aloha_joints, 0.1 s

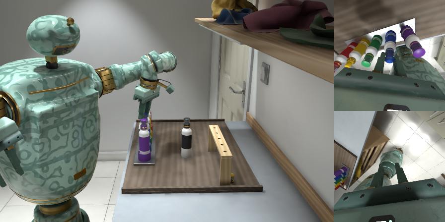R joints 105 94 -66 133 -103 124 14, 299 -342 214, 6 26 -96, -20 -94 -26, 32. L joints 116 63 -86 139 -101 122 36, 279 234 173, -21 0 -98, 0 -100 0, 23. Torso joints 303. Base. Camera 900 -699 570, -46 83 -32, 87 48 0
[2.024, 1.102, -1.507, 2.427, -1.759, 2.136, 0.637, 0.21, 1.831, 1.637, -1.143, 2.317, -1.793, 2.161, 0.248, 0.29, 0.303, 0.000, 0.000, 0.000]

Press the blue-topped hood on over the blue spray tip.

[1.995, 1.109, -1.522, 2.443, -1.780, 2.108, 0.651, 0.00, 1.831, 1.631, -1.143, 2.315, -1.795, 2.163, 0.250, 0.29, 0.303, 0.000, 0.000, 0.000]
